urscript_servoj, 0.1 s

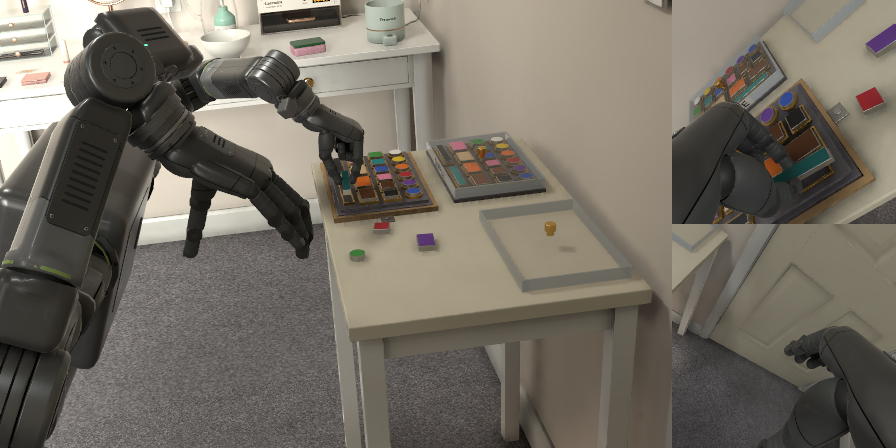R joints 164 76 -78 119 -72 111 -133, 368 -328 263, 0 0 -100, 100 0 0, 96, tips 15 -12 123, 21 106 124, 4 106 125, -13 107 122, -28 104 102. L joints 131 81 -90 133 74 -79 55, 480 306 59, 2 0 -100, -100 -4 -2, 3, tips 15 -33 125, 16 -57 126, 6 -45 63, -10 -42 56, -22 -42 51. Torso joints 73. Base. Camera 478 -1168 684, -1 90 -44, 100 -2 -8
servoj([2.8601, 1.3185, -1.3643, 2.0751, -1.2641, 1.9446, -2.3172]) # right
rq_move(0) # right
set_thumb([0.015, -0.012, 0.123]) # right
set_index([0.021, 0.106, 0.124]) # right
set_middle([0.004, 0.106, 0.125]) # right
set_ring([-0.013, 0.107, 0.122]) # right
set_little([-0.028, 0.104, 0.102]) # right
servoj([2.2844, 1.4129, -1.5745, 2.3183, 1.2965, -1.3858, 0.9643]) # left
rq_move(247) # left
set_thumb([0.015, -0.033, 0.125]) # left
set_index([0.016, -0.057, 0.126]) # left
set_middle([0.006, -0.045, 0.063]) # left
set_ring([-0.010, -0.042, 0.056]) # left
set_little([-0.022, -0.042, 0.051]) # left
set_torso([0.073])
set_base([0.000, 0.000, 0.0000])

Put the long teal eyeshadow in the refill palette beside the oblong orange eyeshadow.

servoj([2.8596, 1.3182, -1.3646, 2.0751, -1.2649, 1.9444, -2.3176]) # right
servoj([2.2538, 1.4544, -1.5896, 2.3342, 1.2502, -1.3726, 0.9852]) # left
rq_move(254) # left
set_thumb([0.016, -0.043, 0.122]) # left
set_index([0.017, -0.047, 0.123]) # left
set_little([-0.021, -0.042, 0.051]) # left
set_base([0.000, 0.000, -0.0001])
